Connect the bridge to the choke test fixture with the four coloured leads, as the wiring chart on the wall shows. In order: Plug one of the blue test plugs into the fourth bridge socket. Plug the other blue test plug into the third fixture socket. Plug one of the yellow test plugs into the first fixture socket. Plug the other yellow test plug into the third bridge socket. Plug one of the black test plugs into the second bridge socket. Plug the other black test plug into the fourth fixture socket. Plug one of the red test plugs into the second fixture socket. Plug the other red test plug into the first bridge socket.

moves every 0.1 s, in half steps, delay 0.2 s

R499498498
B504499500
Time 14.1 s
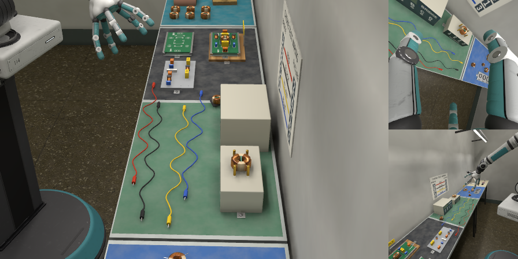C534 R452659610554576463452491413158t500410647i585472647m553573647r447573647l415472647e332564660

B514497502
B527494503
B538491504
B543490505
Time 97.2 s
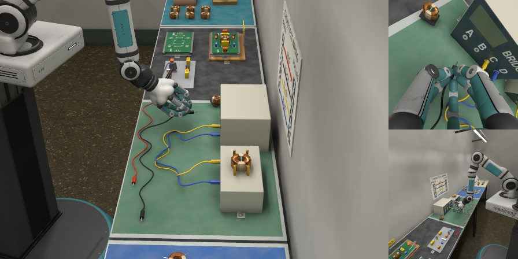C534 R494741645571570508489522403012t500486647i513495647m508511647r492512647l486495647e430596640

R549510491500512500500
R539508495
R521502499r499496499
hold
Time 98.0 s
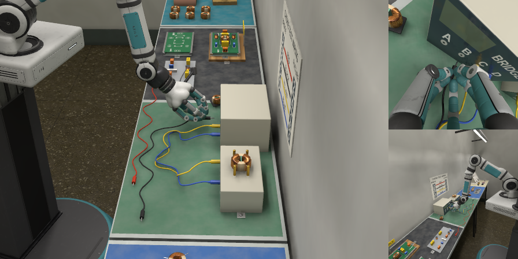C534 R507744642571570497474522406012t500486647i513495647m508511647r492512646l487495646e434602643

R506498499499504498500r499496499
R512498497502506499500
R516498499502504499500
R515498498r499496499l502504499
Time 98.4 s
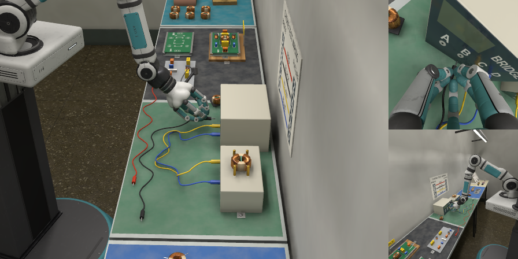C534 R508744642571570495473522406012t500486647i513495647m508511647r492512647l486496647e434602644

R512498500500502500500
R511496498
R511496498
R510498496l503503498
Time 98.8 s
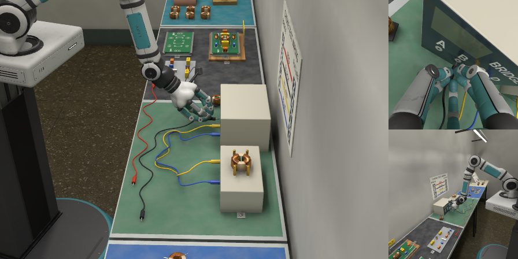C534 R512744641571570494471522407012t500486647i513495647m508511647r491512647l486496647e435603644

Rr500495498
Rr501495498l505502498
R507494500r502494498l506502497
Rl507502497
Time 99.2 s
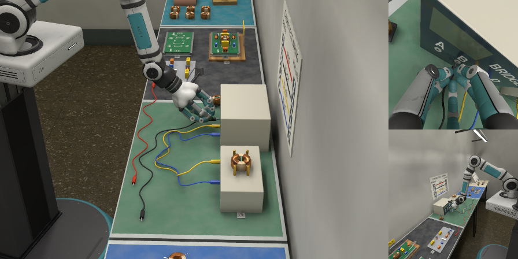C534 R512744641571571494471522407013t500486647i513495647m508511647r490512648l484497648e435603644

R506494499r503494497
Rr504494497l508502497
Rr504494496l508502496
Rr504494496l509502496
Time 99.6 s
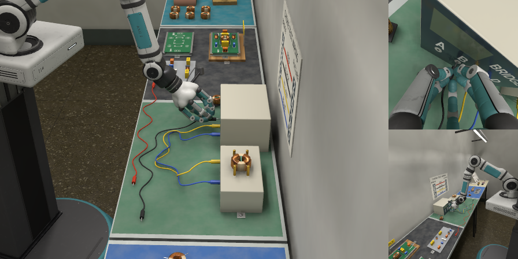C534 R512744641570571494471522407013t500486647i513495647m508511647r490512648l484496648e435603644

Rr504494496
hold
Rl508502496
Rl508502496
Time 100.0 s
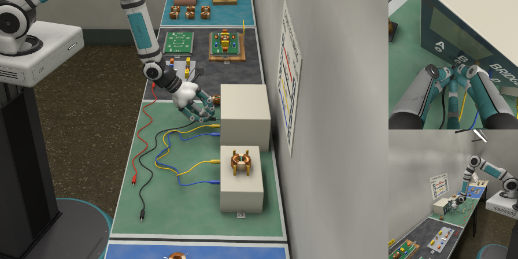C534 R512744641570571494471522407012t500486647i513495647m508511647r491512647l485496647e435603644

Rr503494497l509502495
hold
R503494498
R497494499r502493497
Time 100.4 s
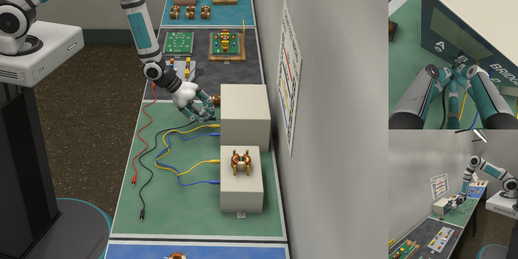C534 R512744641570571494471522407012t500486647i513495647m508511647r492512647l486496647e435603644

R492494498
R487496498
R483496499
R486492500r499496498l505504497
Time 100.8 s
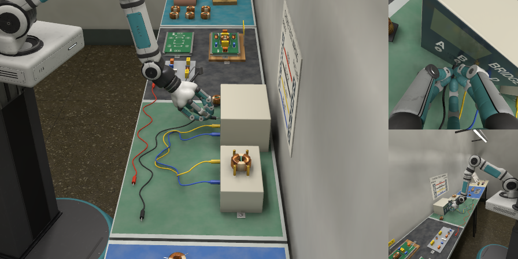C534 R511744641571570494471522407010t500486647i513495647m509511647r494510646l489494646e435603644

Rr499496499l504504497
Rr498497499l504505498
Rl503505498
Rr498497499
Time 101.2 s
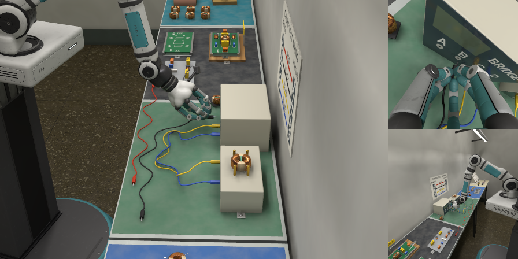C534 R509743641571570494471522407010t500486647i513495647m509511647r494510646l489495646e434602644

Rr497497499l503504498
Rl502504498
hold
Rr497496500l502504498
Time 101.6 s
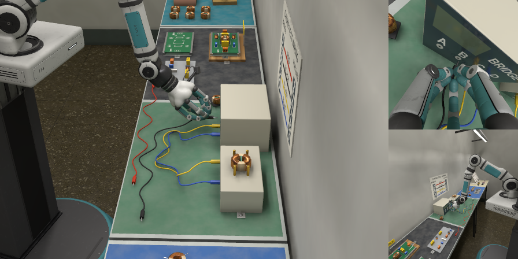C534 R509743641571570494471522407011t500486647i513495647m509511647r493511646l489495646e434602644

hold
Rl502504498
hold
Rr498497499l502504498
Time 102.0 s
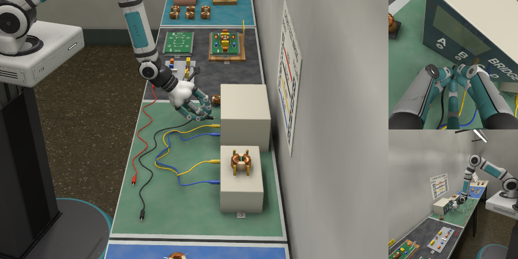C534 R509743641571570494471522407012t500486647i513495647m509511647r492511647l487496646e434602644

hold
hold
R502498499499496503500l502504499
R506500499500492507500
R511500498500492507500
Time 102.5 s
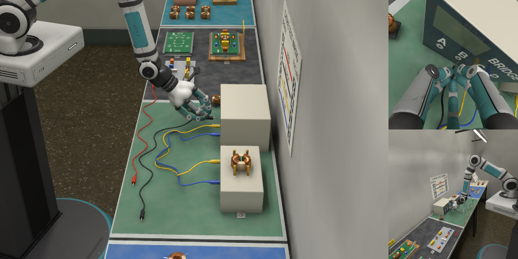C534 R509743641571570494471522407012t500486647i513495647m509511647r491511647l487496646e434602644

R512498497
R511496498r499496499
R509498499
R506498499r500496499l503503498
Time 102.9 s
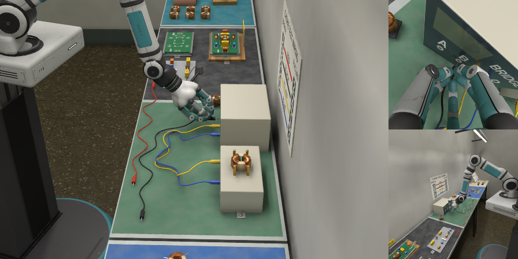C534 R512743641569573497474521406012t500486647i513495647m509511647r491511647l487496647e434602643

hold
Rr500496498
hold
Rr501496498
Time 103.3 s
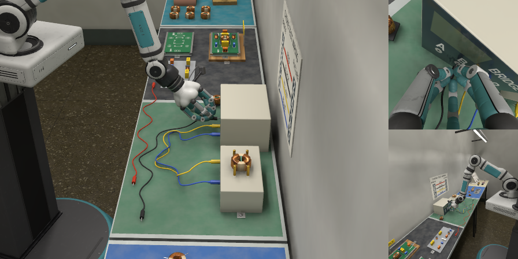C534 R513743641568573497474521406013t500486647i513495647m509511647r491512647l486496647e434602643

hold
hold
R502496499
R506496499l504502498
R511496498r501496498
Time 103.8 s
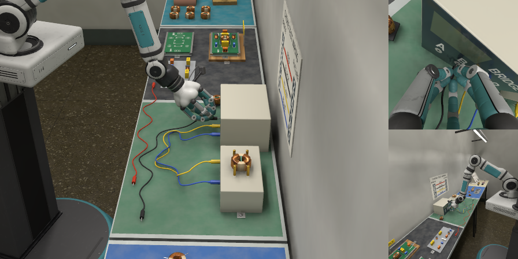C534 R513743641568573497474521406012t500486647i513495647m509511647r491512647l486496647e434602643

R511498498
R508498497
Rr502496498
R506496499
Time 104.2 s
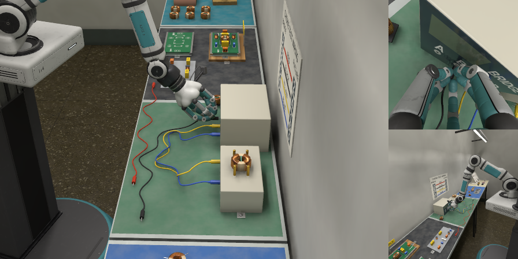C534 R514743641568573497474521406013t500486647i513495647m509511647r491512647l486496647e434602643

Rl505501498
Rr503495498
hold
Rl506501497
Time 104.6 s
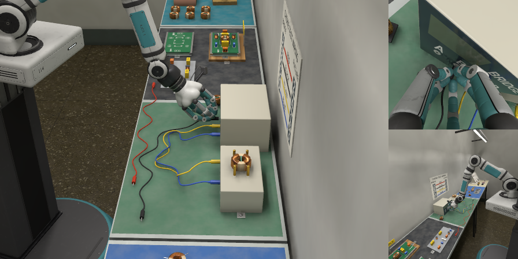C534 R515743641568573497474521406013t500486647i513495647m509511647r491512647l486496647e434603643

Rr504495497
hold
R503496498t500498500i502500500m501502500r502498497l504501497
R497496499t500494500i506498500m503505500r500501497l500500497
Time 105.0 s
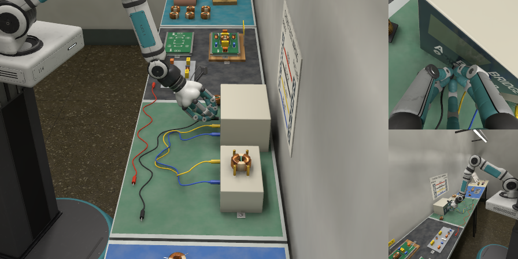C534 R515743641568573497474521406013t500486647i513495647m509511647r491511647l486496647e434603643

R493496500500500493500t500493500i507498500m504506500r498504498l496499498
R490498499499500484500r496505499l495498499
R490500499500500477500r496505501l494498501
R493504500500500474500r498503502l496499502
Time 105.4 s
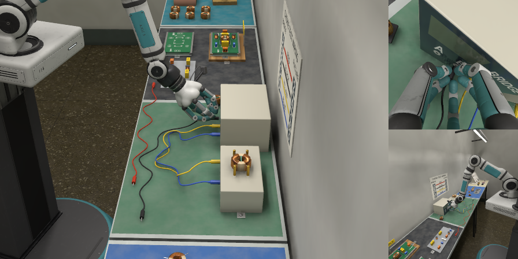C534 R514743641569572497474521406019t500481647i517494646m511514646r491512644l486495644e434603643

R493508500500502474500r499502502
R492512498500502477500
R490512499498500482500
R493510500499500487500
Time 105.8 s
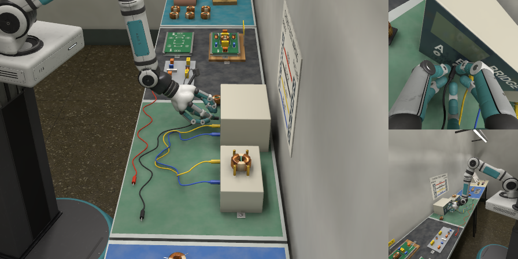C534 R514744641580560497478525406027t500479647i520493646m513517647r488517646l480494646e438608643

R496508500
R497502499501500497500
hold
hold
